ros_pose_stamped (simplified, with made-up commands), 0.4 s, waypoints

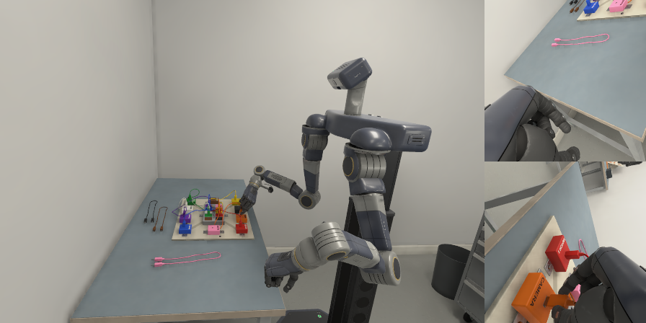R 395 -278 864, 57 5 -82, 0 100 5, 4, tips 15 33 124, 16 60 125, 7 45 63, -10 43 56, -22 42 51. L 360 367 964, -8 -11 -99, -82 57 0, 9, tips 14 -30 124, 15 -64 125, 6 -44 74, -10 -40 66, -21 -39 60. Base. Camera 556 951 1485, -11 -96 -27, -99 10 5
right_pose: {position: {x: 0.3950, y: -0.2785, z: 0.8636}, orientation: {x: 0.006, y: 0.954, z: 0.026, w: 0.297}}
right_gripper: {position: 0.0039}
right_thumb: {thumb_x: 0.0148, thumb_y: 0.0332, thumb_z: 0.1237}
right_index: {index_x: 0.0155, index_y: 0.0597, index_z: 0.1254}
right_middle: {middle_x: 0.0067, middle_y: 0.0446, middle_z: 0.0632}
right_ring: {ring_x: -0.0102, ring_y: 0.0431, ring_z: 0.0563}
right_little: {little_x: -0.0218, little_y: 0.0419, little_z: 0.0512}
left_pose: {position: {x: 0.3603, y: 0.3674, z: 0.9644}, orientation: {x: 0.463, y: -0.884, z: 0.032, w: 0.060}}
left_gripper: {position: 0.0093}
left_thumb: {thumb_x: 0.0144, thumb_y: -0.0297, thumb_z: 0.1240}
left_index: {index_x: 0.0154, index_y: -0.0643, index_z: 0.1250}
left_middle: {middle_x: 0.0061, middle_y: -0.0437, middle_z: 0.0740}
left_ring: {ring_x: -0.0097, ring_y: -0.0400, ring_z: 0.0662}
left_little: {little_x: -0.0214, little_y: -0.0390, little_z: 0.0597}
base: {forward: 0.0000, left: 0.0000, turn_left: 0.000}

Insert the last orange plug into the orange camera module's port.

right_pose: {position: {x: 0.3981, y: -0.2797, z: 0.8559}, orientation: {x: 0.016, y: 0.954, z: 0.032, w: 0.297}}
right_gripper: {position: 0.0000}
right_thumb: {thumb_x: 0.0198, thumb_y: 0.0616, thumb_z: 0.1118}
right_index: {index_x: 0.0216, index_y: 0.0316, index_z: 0.1123}
right_middle: {middle_x: 0.0066, middle_y: 0.0449, middle_z: 0.0639}
right_ring: {ring_x: -0.0103, ring_y: 0.0433, ring_z: 0.0562}
right_little: {little_x: -0.0214, little_y: 0.0419, little_z: 0.0511}
left_pose: {position: {x: 0.3605, y: 0.3673, z: 0.9644}, orientation: {x: 0.463, y: -0.884, z: 0.032, w: 0.060}}
left_gripper: {position: 0.0091}
left_thumb: {thumb_x: 0.0147, thumb_y: -0.0303, thumb_z: 0.1239}
left_index: {index_x: 0.0148, index_y: -0.0640, index_z: 0.1248}
left_middle: {middle_x: 0.0057, middle_y: -0.0439, middle_z: 0.0738}
left_ring: {ring_x: -0.0097, ring_y: -0.0400, ring_z: 0.0663}
left_little: {little_x: -0.0212, little_y: -0.0390, little_z: 0.0598}
base: {forward: -0.0001, left: 0.0001, turn_left: 0.000}
